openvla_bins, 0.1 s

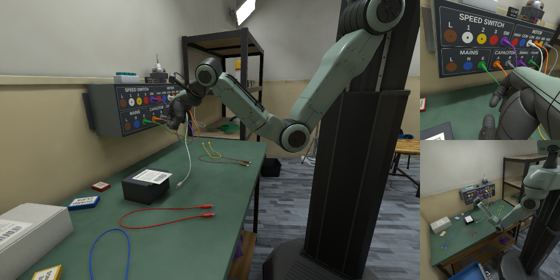R -151 -43 714, -36 91 20, -39 -34 86, 8, tips 22 37 128, 23 76 131, 8 52 89, -13 48 80. Base. Camera 1173, -3 -96 -28

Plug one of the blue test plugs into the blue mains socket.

128 141 112 126 113 123 17 128 128 128 128 128 128 128 128 128 128 128 128 128 128 128
